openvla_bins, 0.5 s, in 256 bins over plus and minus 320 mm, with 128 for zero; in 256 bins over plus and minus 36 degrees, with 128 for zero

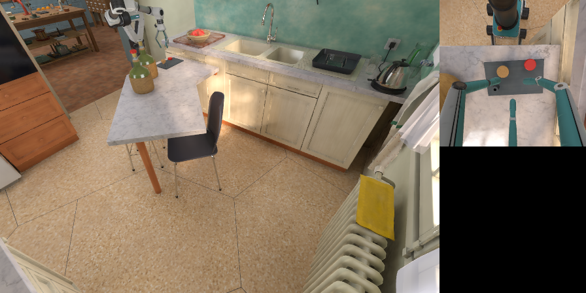R -548 -996 2086, 1 73 69, 93 -27 26, 58, tips 0 -38 199, 29 17 199, -29 17 199. Base. Camera 1639, -2 -72 -69

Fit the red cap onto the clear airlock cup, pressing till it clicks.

132 132 167 128 128 128 96 128 128 128 128 128 128 128 128 128 128 128 128
